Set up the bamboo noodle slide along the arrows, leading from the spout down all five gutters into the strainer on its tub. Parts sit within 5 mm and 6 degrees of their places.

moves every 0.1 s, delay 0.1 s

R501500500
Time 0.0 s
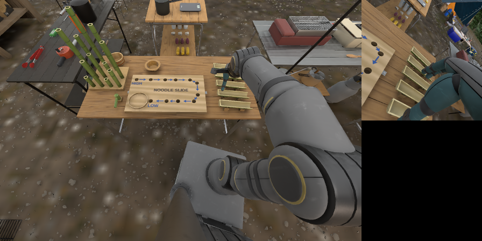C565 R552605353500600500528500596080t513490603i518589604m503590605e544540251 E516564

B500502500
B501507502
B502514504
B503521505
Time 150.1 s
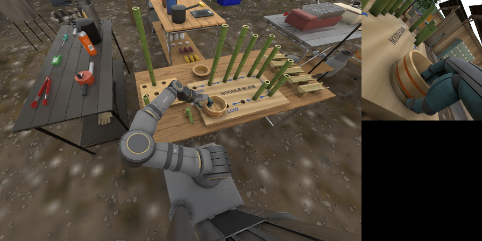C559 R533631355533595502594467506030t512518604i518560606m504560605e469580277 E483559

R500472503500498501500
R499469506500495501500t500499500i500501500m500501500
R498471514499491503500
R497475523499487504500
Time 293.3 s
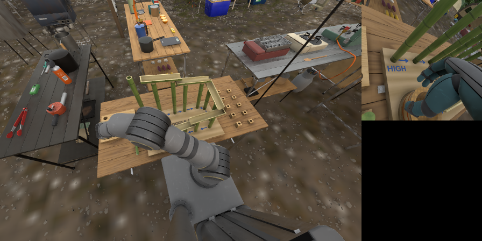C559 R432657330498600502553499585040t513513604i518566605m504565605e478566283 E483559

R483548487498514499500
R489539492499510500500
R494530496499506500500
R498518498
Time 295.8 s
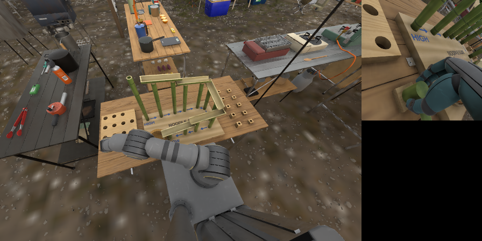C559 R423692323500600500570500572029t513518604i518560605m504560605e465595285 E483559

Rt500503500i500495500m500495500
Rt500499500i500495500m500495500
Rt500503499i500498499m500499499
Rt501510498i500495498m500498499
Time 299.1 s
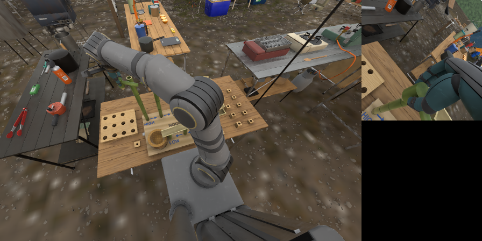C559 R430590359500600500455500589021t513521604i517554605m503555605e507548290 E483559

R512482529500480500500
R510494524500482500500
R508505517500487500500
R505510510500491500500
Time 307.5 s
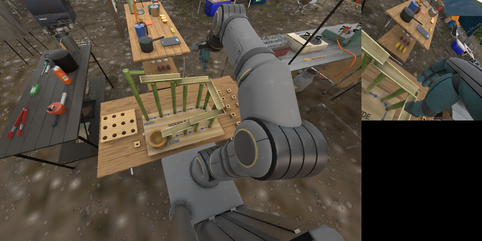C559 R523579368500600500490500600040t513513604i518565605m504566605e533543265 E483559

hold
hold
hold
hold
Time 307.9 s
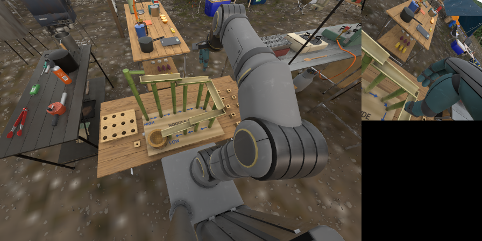C559 R523579368500600500490500600040t513513604i518565605m504566605e533543265 E483559

done
